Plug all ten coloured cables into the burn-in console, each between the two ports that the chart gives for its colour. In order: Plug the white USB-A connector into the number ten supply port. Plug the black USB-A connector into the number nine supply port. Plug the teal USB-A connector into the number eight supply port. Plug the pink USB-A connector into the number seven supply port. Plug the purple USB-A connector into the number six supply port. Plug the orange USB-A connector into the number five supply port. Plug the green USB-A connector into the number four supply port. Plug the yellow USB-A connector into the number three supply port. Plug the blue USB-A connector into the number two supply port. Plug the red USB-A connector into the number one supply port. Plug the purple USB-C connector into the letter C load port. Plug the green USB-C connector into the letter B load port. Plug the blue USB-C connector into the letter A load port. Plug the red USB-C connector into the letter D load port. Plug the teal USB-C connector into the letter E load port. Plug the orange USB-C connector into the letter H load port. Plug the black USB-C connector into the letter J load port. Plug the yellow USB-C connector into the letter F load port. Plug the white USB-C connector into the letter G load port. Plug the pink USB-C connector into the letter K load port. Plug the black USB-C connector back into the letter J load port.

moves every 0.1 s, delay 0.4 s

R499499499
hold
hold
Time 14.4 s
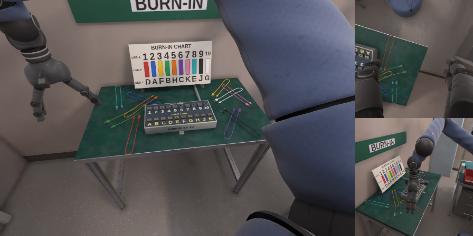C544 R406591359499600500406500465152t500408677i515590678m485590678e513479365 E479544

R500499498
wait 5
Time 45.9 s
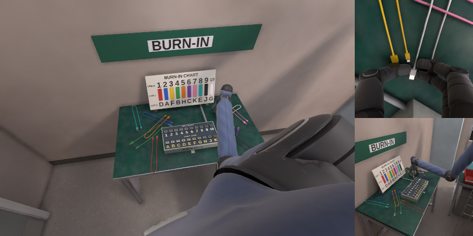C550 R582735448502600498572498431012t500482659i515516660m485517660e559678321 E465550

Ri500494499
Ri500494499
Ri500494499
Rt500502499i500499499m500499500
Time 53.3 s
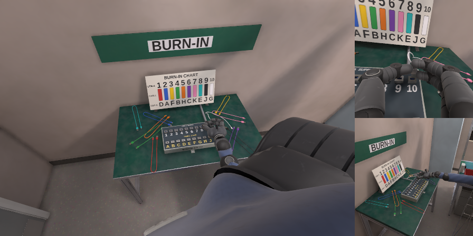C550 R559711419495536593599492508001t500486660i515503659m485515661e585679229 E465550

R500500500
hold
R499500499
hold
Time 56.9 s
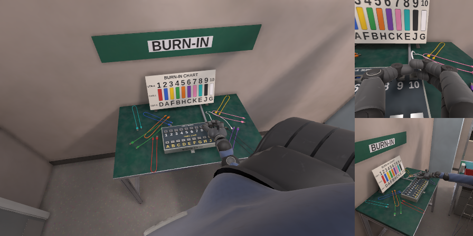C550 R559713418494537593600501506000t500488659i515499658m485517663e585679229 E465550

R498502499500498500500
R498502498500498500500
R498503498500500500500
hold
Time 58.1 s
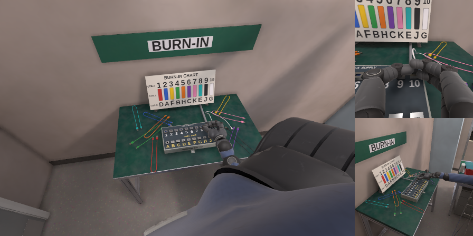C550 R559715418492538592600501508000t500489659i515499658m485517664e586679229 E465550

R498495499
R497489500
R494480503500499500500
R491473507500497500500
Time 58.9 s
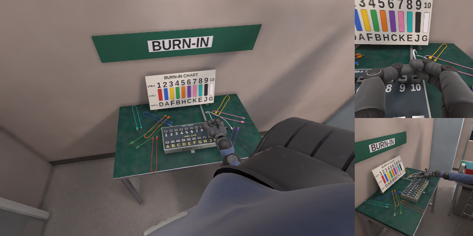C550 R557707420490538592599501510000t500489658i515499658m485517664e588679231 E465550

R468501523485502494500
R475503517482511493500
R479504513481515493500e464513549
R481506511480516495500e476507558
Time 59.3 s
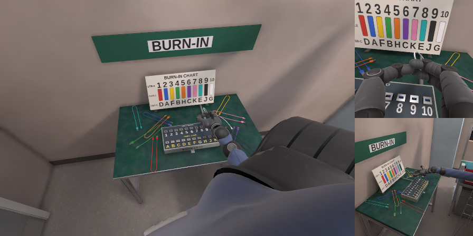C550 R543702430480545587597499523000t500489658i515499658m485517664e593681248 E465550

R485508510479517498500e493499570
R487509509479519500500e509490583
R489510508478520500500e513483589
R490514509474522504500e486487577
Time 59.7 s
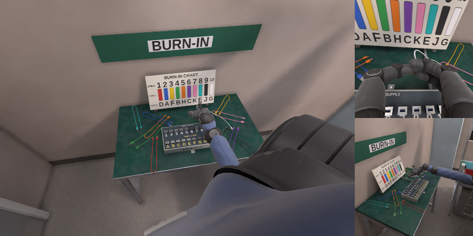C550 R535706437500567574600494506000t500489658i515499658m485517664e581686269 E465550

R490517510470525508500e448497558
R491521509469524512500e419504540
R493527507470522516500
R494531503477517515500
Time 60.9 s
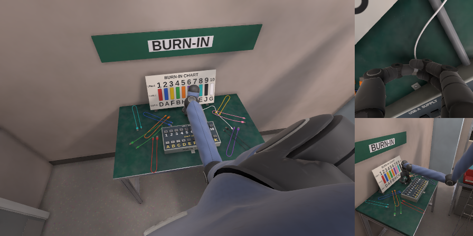C550 R527731443499600500585500448000t500489658i515499658m485517664e545681316 E465550

hold
hold
R501498498
hold
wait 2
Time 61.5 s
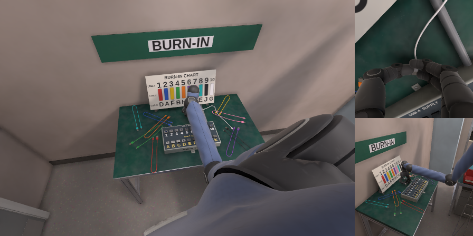C550 R527731443500600500585500448000t500489658i515499658m485517664e545681315 E465550

R500500499
R500502499
R499503499
R499503499
R500503499
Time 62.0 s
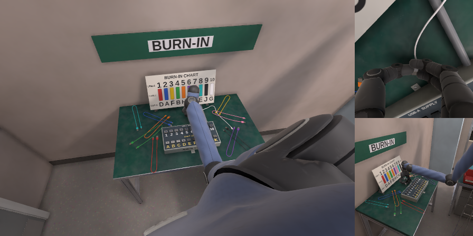C550 R527731443500600500585500448000t500489658i515499658m485517664e545681315 E465550

R500503499
R500498499
hold
hold
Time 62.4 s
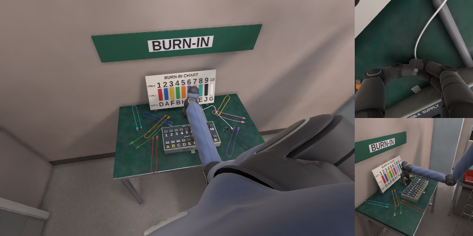C550 R527733443500600500585500448000t500489658i515499658m485517664e545681315 E465550

hold
hold
hold
Rt500507496i500497498m500489494
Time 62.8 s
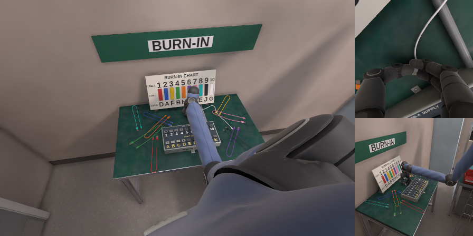C550 R527733443500600500585500448000t500489658i515499658m485517664e545681315 E465550

Rt500502499i500499500m500497499
Rt500499500i500501500m500501500
Rt500498500i500502500m500503500
Rt500496500i500504500m500504500
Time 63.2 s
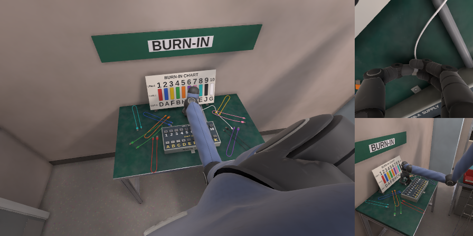C550 R527733443500600500585500448000t500489658i515499658m485517664e545682315 E465550

Rt500494500i500509500m500506499
Rt500486500i500517501m500511498
Rt500489500i500517502m500506498
Ri500516502m500502498
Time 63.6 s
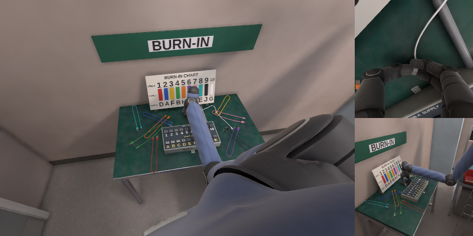C550 R527733443500600500585500448001t500487659i515501658m485519664e545682315 E465550

hold
Rm500498499
Rm500498499
Ri500502501
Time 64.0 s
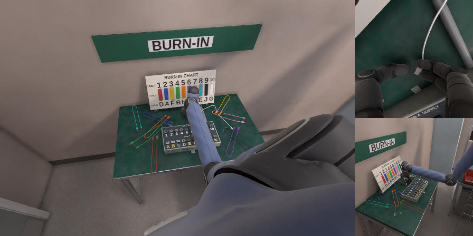C550 R527733443500600500585500448026t500474659i515519659m485527662e545682315 E465550

R500496499
R500494499
R500491499
R500489498i500499500
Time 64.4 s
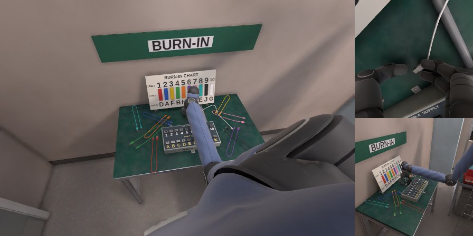C550 R527733443500600500585500448029t500474659i515524660m485525661e545682315 E465550

R500486498
R499486499
R499490499
hold
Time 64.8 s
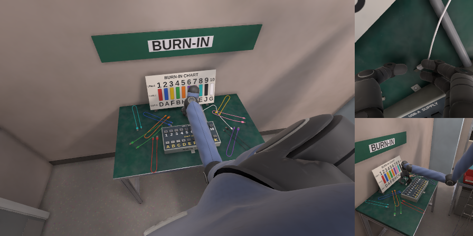C550 R527730443500600500585500448029t500474659i515525660m485525660e546681315 E465550

hold
hold
hold
hold
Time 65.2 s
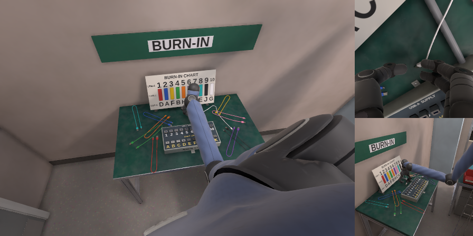C550 R527727443500600500585500448029t500474659i515524660m485525660e547681316 E465550

hold
hold
hold
hold
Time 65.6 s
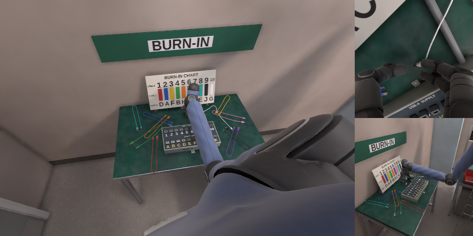C550 R527727443500600500585500448029t500474659i515524660m485525660e547681316 E465550

hold
hold
hold
hold
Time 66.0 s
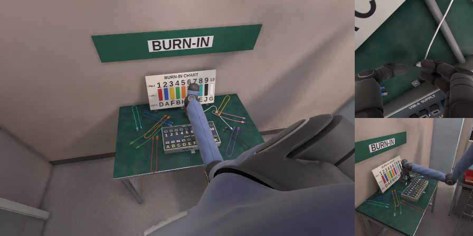C550 R527727443500600500585500448029t500474659i515524660m485525660e547681316 E465550

hold
hold
hold
hold
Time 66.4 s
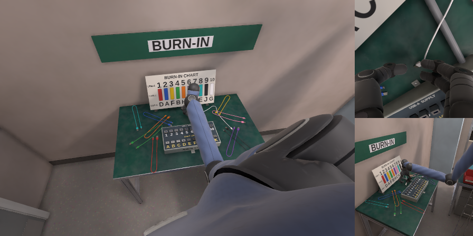C550 R527727443500600500585500448029t500474659i515524660m485525660e547681316 E465550

hold
hold
hold
hold
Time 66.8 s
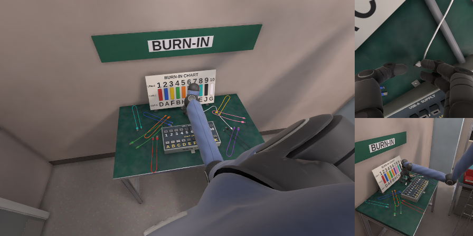C550 R527727443500600500585500448029t500474659i515524660m485525660e547681316 E465550

hold
hold
hold
hold
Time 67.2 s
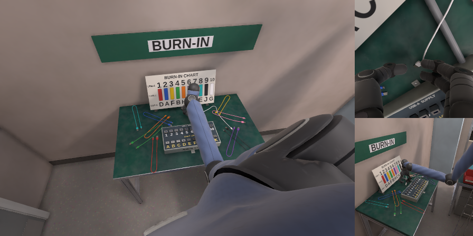C550 R527727443500600500585500448029t500474659i515524660m485525660e547681316 E465550

R501498499500502500500
R503498499499505499500
R505498500499510499500
R507498500499514499500
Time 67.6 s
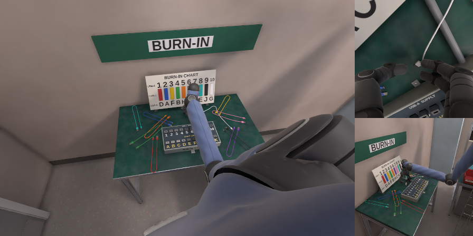C550 R527727443500600500585500448029t500474659i515524660m485525660e547681316 E465550

R508498500498518498500
R509499500498520498500
R508498500498518498500
R507498500499514499500
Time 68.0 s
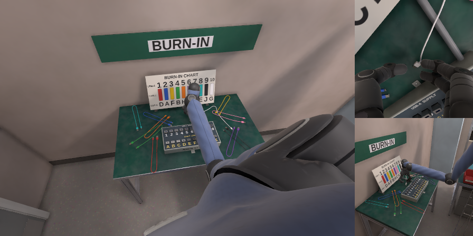C550 R529727443501600498577498437029t500474659i515524660m485525660e549680318 E465550

R504498499499509499500
R502498499499506499500
R501498499
hold
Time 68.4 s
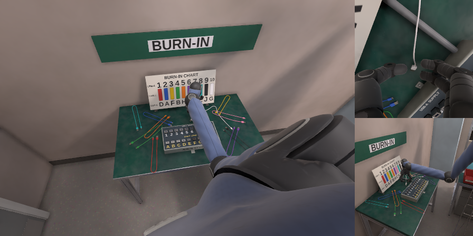C550 R532727443502600496558495419029t500474659i515524660m485525660e553679321 E465550

hold
hold
R499498499501500497500t500501499i500499499m500499499
R497499498503501491500t500506498i500495498m500495498
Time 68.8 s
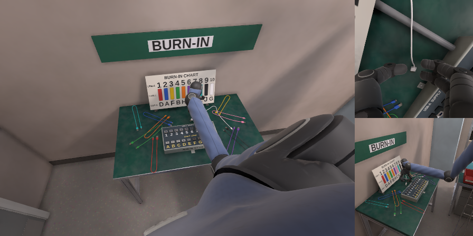C550 R533727443503600494554494416029t500474659i515524660m485525660e554678322 E465550

R496500497505502486500t500502499i500498499m500499499
R496501497505502485500t500506497i500495498m500495498
R497501497505502485500t500501501i500499501m500498501
R496501497505501485500t500502500i500498500m500498500
R495501497505501486500t500499502i500501501m500500501
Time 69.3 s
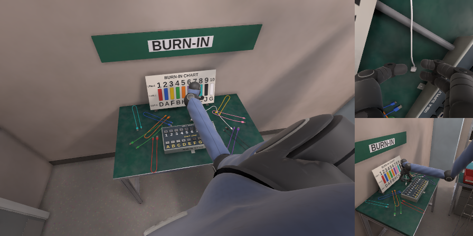C550 R532727443512599497552491415023t500477658i515522659m485523659e563676324 E465550

R495501497505502486500t500502499i500497499m500498499
R497501498504502489500t500499501i500501501m500500501
R501502499
R502503499500500500500
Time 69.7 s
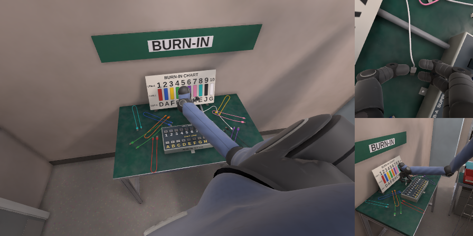C550 R531729443535593504547486413019t500479657i515520659m485520659e576669333 E465550

R502502499
R501501499
hold
hold
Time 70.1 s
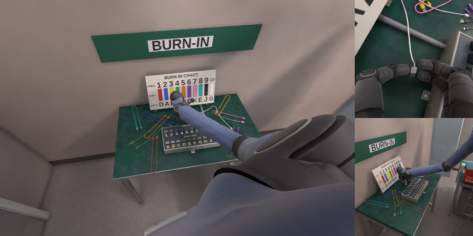C550 R531730442547588507544484411020t500478658i515520660m485520660e579665338 E465550

hold
hold
Rt500504500i500496500m500496500
R501497498t500505500i500495500m500495500
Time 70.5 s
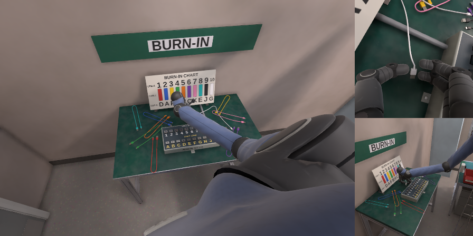C550 R532731442547588507544484411020t500478658i515520660m485520660e579665338 E465550

Rt500505500i500495500m500495500
Rt500504500i500495500m500495500
Rt500503500i500495500m500495500
Rt500503500i500495500m500495500
Rt500499500i500495500m500500499
Ri500495500m500500499
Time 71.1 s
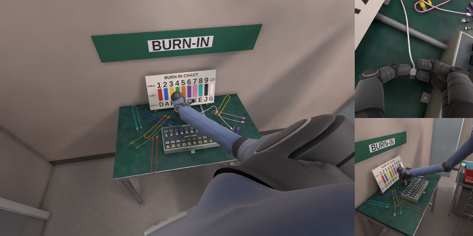C550 R532731442547588507544484411010t500483658i515516660m485516660e579665338 E465550

Rt500502498i500499499m500497498
R500495499t500506497i500498498m500494498
R500491499t500510495i500496496m500491496
R500487499t500511494i500495496m500489495
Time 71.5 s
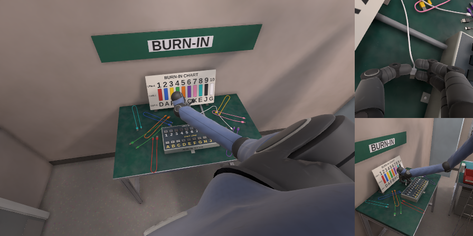C550 R532731442547588507544484412006t500484659i515510660m485514661e579665338 E465550

R500486499i500495498m500488494
R500489499m500486493
Rt500509496m500485492
Ri500499500m500484491
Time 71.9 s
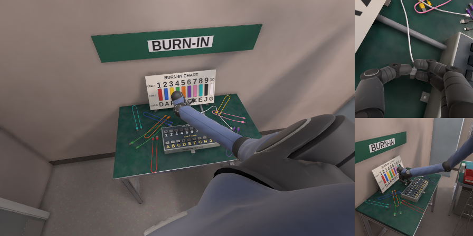C550 R532729442547588507544484412003t500485659i515506657m485515662e580665339 E465550

Rt500509496i500499500m500485492
hold
hold
R500496499
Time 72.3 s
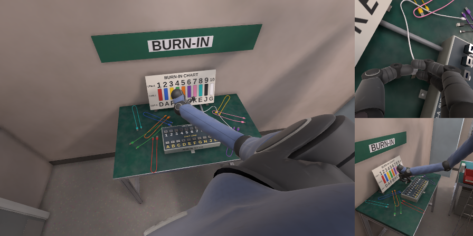C550 R532726442547588507544484411000t500488657i515503656m485516664e581664339 E465550

R500494499t500506497
R500493499i500499500m500485491
R500493499t500505498
R500493499m500485492
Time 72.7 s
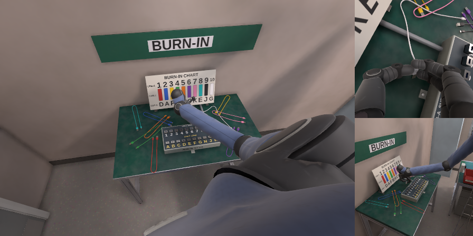C550 R532726442547588507544484411000t500490657i515503657m485517665e581664340 E465550

R500494499m500486492
hold
hold
Ri500500501
